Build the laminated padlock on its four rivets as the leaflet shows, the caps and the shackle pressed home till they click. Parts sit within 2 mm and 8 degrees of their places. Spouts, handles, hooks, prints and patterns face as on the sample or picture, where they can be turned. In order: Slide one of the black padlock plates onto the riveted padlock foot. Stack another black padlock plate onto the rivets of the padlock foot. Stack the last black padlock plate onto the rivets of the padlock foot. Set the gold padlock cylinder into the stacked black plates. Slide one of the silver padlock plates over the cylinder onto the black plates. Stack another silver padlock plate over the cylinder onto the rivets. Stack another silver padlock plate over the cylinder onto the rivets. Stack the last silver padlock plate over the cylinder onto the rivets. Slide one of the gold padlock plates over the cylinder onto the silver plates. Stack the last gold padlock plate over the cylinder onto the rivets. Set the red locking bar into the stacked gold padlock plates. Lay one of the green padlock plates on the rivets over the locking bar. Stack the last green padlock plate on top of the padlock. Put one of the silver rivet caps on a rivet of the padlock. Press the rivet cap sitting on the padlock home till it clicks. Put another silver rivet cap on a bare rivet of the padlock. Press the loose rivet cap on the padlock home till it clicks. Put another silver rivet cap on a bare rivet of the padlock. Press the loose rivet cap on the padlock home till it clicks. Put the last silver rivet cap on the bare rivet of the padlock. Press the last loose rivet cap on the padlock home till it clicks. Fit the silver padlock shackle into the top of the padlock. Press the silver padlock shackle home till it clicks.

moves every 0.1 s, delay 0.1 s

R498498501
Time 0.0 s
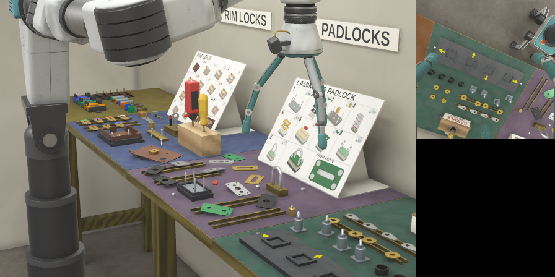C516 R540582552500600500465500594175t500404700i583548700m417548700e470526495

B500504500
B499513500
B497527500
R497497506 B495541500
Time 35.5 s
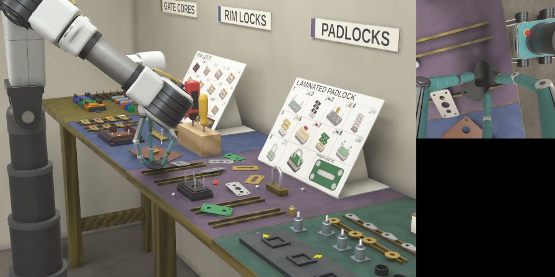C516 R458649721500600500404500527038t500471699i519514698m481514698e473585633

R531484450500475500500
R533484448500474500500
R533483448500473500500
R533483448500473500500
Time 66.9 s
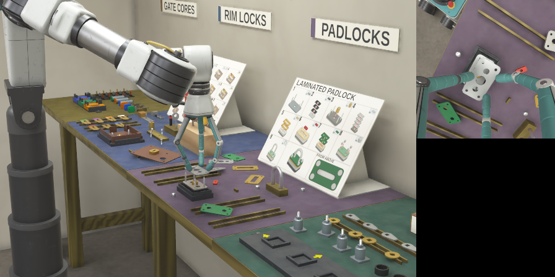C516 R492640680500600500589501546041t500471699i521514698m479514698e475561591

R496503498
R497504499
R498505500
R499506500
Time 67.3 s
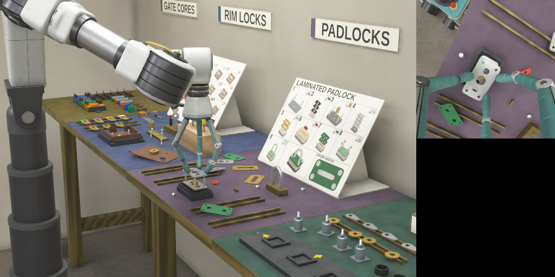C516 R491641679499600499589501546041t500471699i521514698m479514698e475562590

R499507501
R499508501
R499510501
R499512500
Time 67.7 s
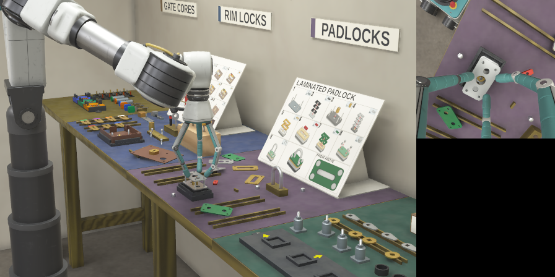C516 R491644679499600499589502546041t500471699i521514698m479514698e475563590

R499512500
R499510501
R499506501
hold
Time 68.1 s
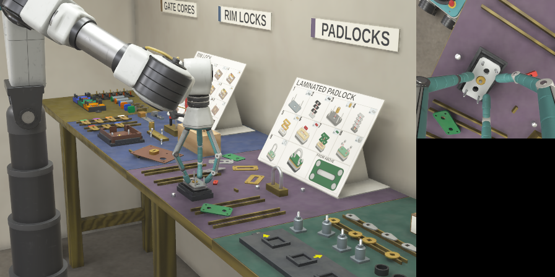C516 R491648679499600499589502546041t500471699i521514698m479514698e474565591

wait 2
Rt500504499
Rt500501500i502499500m499499500
Rt500496500i507502501m493502501
Rt500493501i511504502m489504502
Rt500493501i509504501
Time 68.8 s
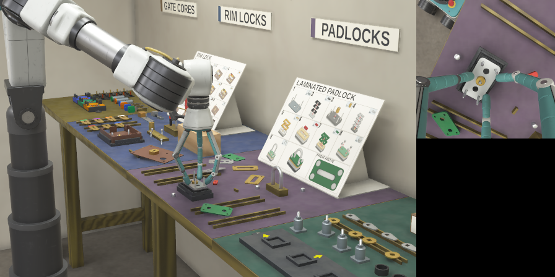C516 R491649679499600499589501546048t500468699i526515699m475515699e474565591

hold
Rm499501500
hold
R498497501
R498489501
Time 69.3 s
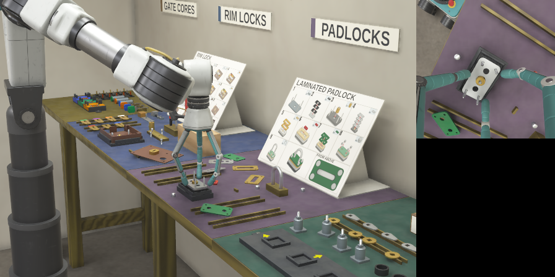C516 R491649679499600499589501546061t500463700i532518700m468518700e474565591

R499480503
R502474512
R505474524
R508482541e518498534
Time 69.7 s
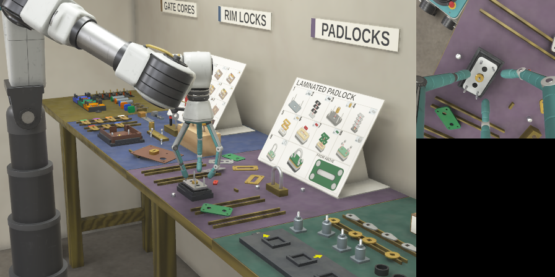C516 R491643681499600500589501546061t500463700i532518700m468518700e475564591

R510493553
R512500560500499499500
R513503561
R513503561
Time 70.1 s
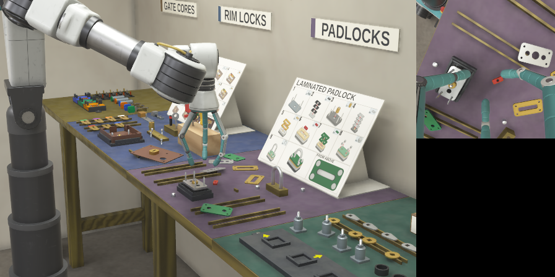C516 R496640699499600499589501546061t500463700i532518700m468518700e481564607

R513503561501500499500
R513503561
R513504561
R513504561e501498559
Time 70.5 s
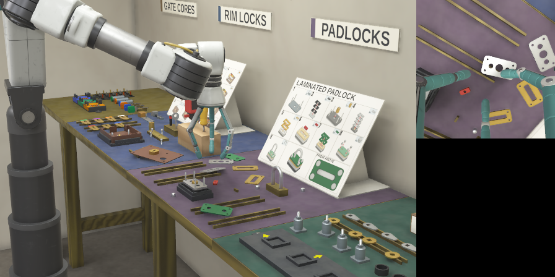C516 R501642722499600500589501546061t500463700i532518700m468518700e485567633

R513504560e499495559
R512502555501500498500
R510503549
R507506536
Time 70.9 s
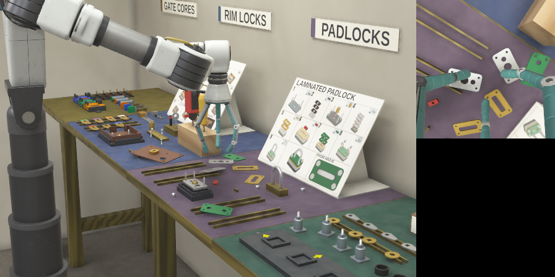C516 R506644742500600500589500546061t500463700i532518700m468518700e484566653

R504509524
R501508512
R500504504
hold
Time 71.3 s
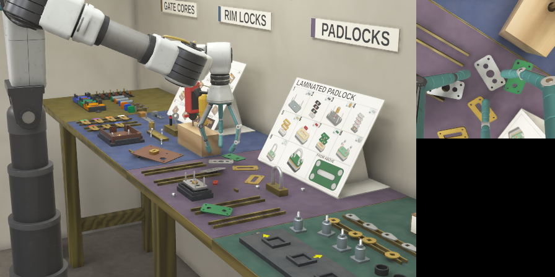C516 R507647748500600500589500546061t500463700i532518700m468518700e482566660

hold
hold
R499506501
R499513502
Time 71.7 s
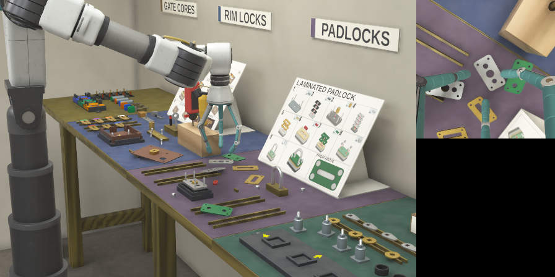C516 R508647748501600500589499546061t500463700i532518700m468518700e482566659

R499520502499500500500
R500521502
R499519501
R498515501
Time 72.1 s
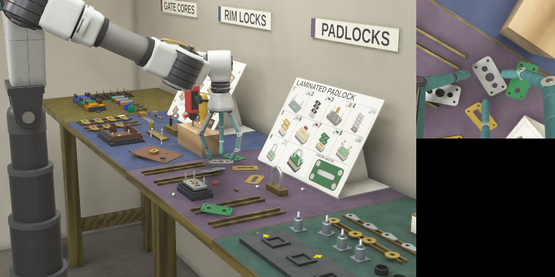C516 R508654748500600500589500546061t500463700i532518700m468518700e480569662

R498509501500500500500
R499503500
hold
Rt500503500i498499500m503499500
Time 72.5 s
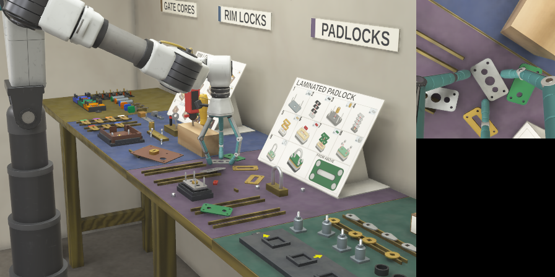C516 R508656749500600500589500546061t500463700i532518699m468518700e479570662

Rt500509500i493496500m508496500
Rt500502500i497499500m503499500
Rt500506498i492496498m508495498
Rt500506498i491495498m508495498
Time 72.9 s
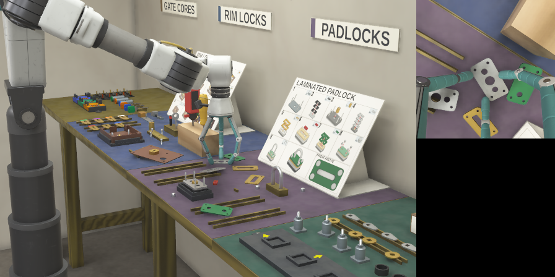C516 R508656749500600500589500546050t500468699i528516699m473515699e479570662

Rt500507499i491495499m508496499
Rm507498499
hold
hold
hold
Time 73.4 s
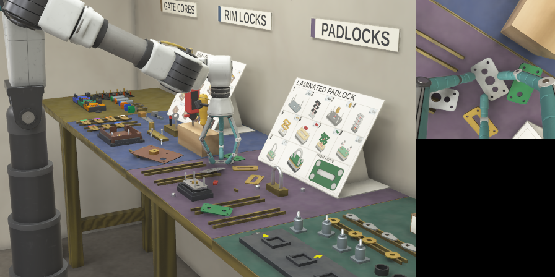C516 R508656748500600500589500546042t500473699i526515699m477510698e479570662

R499502501
hold
R498501500
R498498500
R498495499
R497491499
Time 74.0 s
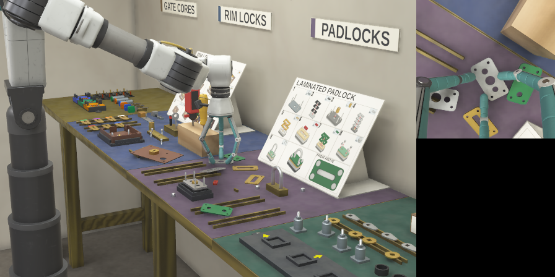C516 R508656748500600500589500546042t500473699i526516699m477510698e479570662

R497484497500501500500i492495498
R496479493500503500500e507491489
R494479480500508500500e509494475
R490482466500514500500e509500460
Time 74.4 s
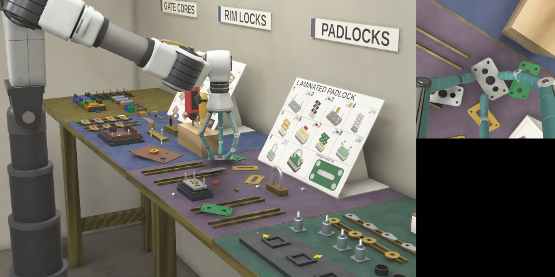C516 R507650746500600500590500543042t500473699i527515700m478510698e481568658

R487486451500520500500e507507446
R485486443500523500500e504508440
R484486440500525500500e501507437
R483487439499525500500e498505438
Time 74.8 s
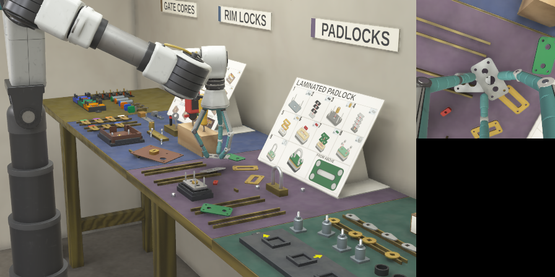C516 R502646728501600500598499519042t500473699i527515700m478510698e483570637

R483488440499525501500
R483488440499525501500
R483487440500526500500
R483487439500526500500
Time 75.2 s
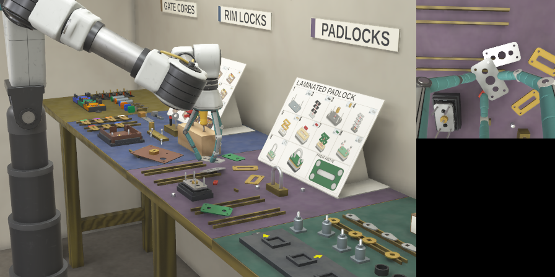C516 R498642709500600500600500492042t500473699i527515700m478510698e481572621

R483487439499526500500
R484487440499525500500e482490442
R485488444499523500500e481487445
R486491450499521500500e481486450
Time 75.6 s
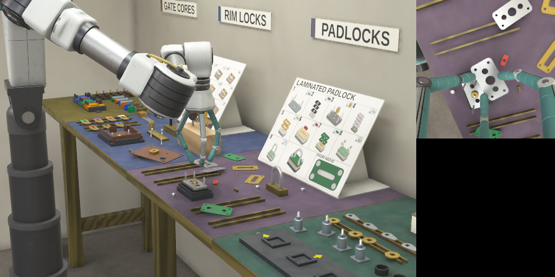C516 R492638688501600500593499462042t500473699i527515700m478510698e476571600

R489499463499516501500
R492508477499510501500
R496509490
hold
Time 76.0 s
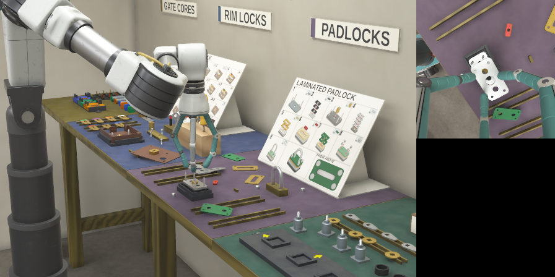C516 R489639675500600499584500446042t500473699i527515700m478510698e469568586

hold
hold
R495499504501500498500
R492499506
R490500507501500497500
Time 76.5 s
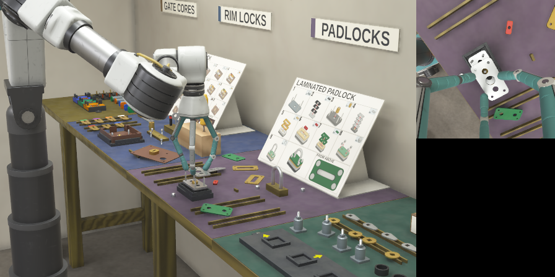C516 R488640675501600500584499446042t500473699i527515700m478510698e469569586

R492501506501501498500
R494504504
R497506502
R498507501
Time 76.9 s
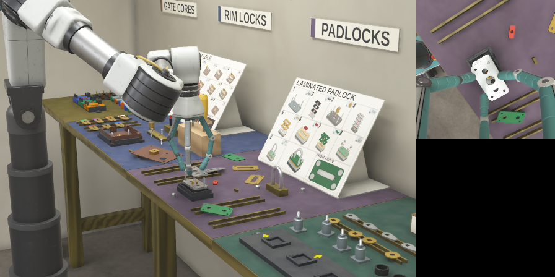C516 R486641677503600501584498445042t500473699i527515700m478510698e468570587

R499508501
R499510501
R499512500
R499513500
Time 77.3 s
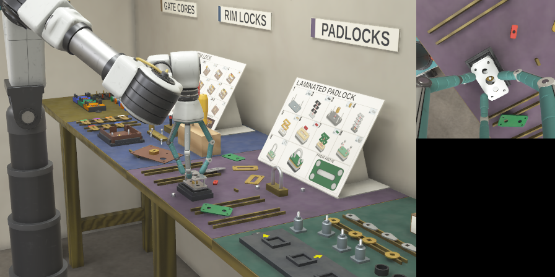C516 R486643677503600501584498445042t500473699i527515700m478510698e468571587

R498511500
R499507501
hold
hold
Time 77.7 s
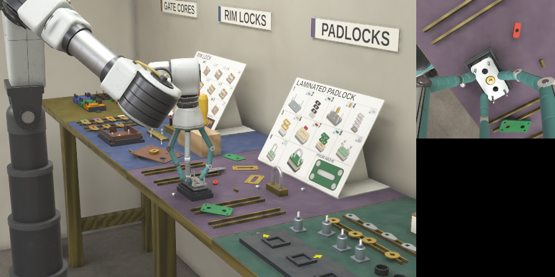C516 R486648677503600501584498445042t500473699i527515700m478510698e467573587

hold
hold
Rt500499500i495497499m501503500
Rt500494501i501501500m495506501
Rt500490501i505503500m491508501
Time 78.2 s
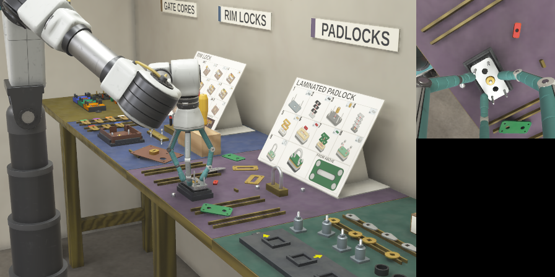C516 R486648677503600501584498445043t500473699i527515700m477511698e467573587

Ri506503500m491507501
Rt500496500
Rm498501500
hold
R498498501
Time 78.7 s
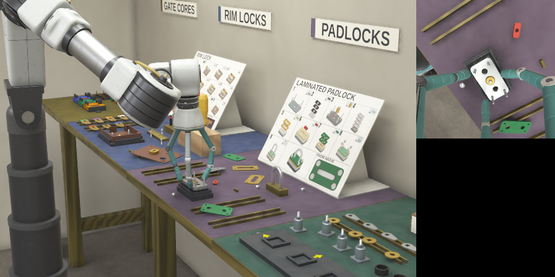C516 R486648677503600501584498445061t500463699i532518699m468518699e467573587

R498490501
R499480503
R502473511499501499500
R505473523498503499500
R510482539497505499500e522504542
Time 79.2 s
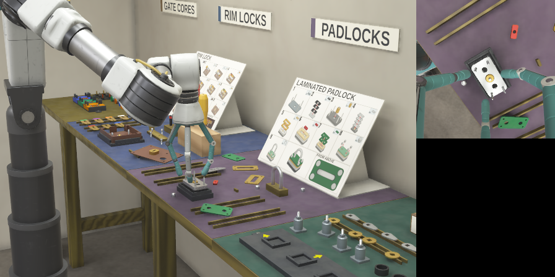C516 R487642679504600501583497445061t500463699i532518699m468518699e469572590

R513493551496507499500e523509556
R515500558495507499500e521511565
R516502560495508498500e517510568
R516503560495508498500e514506569
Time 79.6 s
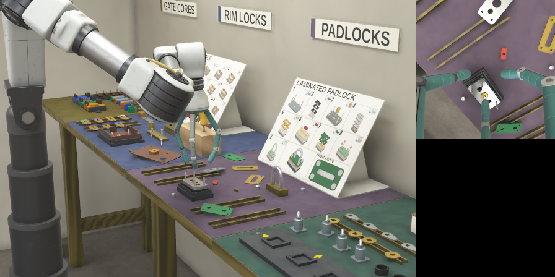C516 R492639695504600495579494439061t500463699i532518699m468518699e477575612

R515503559495508498500
R514503555496507498500
R513502550496506498500
R510502541497505498500
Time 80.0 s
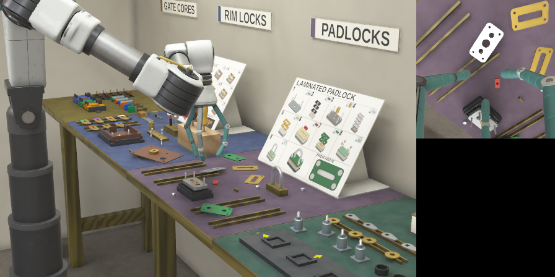C516 R497641713505599489573489433061t500463699i532518699m468518699e480576630

R508501532498504499500
R504500520499503499500
hold
hold
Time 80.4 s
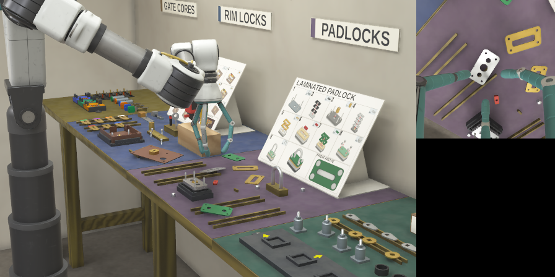C516 R500642724505599485569486429061t500463699i532518699m468518699e480575645

hold
hold
hold
R500508501499500499500
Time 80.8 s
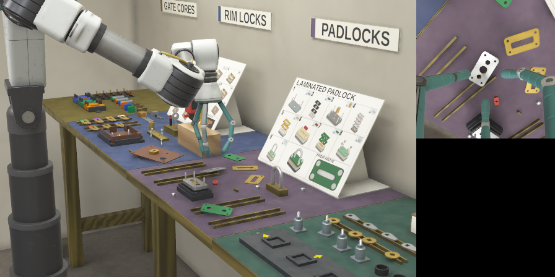C516 R501641725505599486569486429061t500463699i532518699m468518699e480575645

R500517501498500498500
R501527501497500496500
R502530501496500496500e495506508
R501527500497500497500
